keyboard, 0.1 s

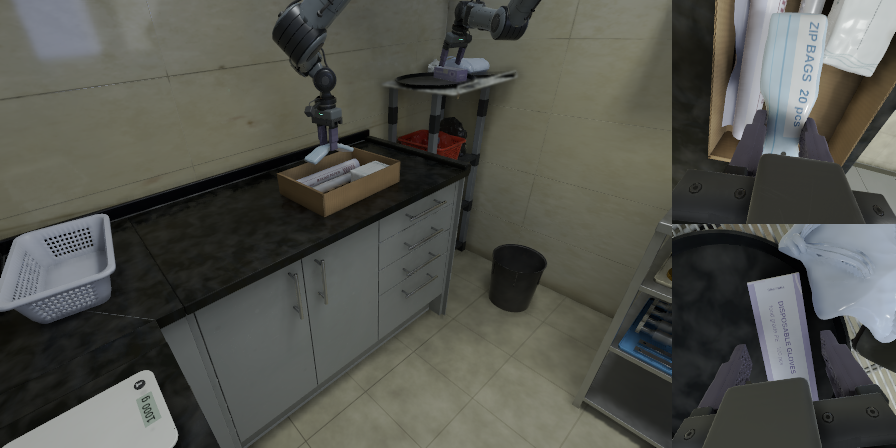R 507 215 1748, -11 95 29, 93 0 37, 76. L -46 376 1154, 0 100 0, 73 0 -69, 37. Base. Camera 1338, -3 51 86, 100 6 0

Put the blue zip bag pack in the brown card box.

R> f4 L> d1 f7 x1
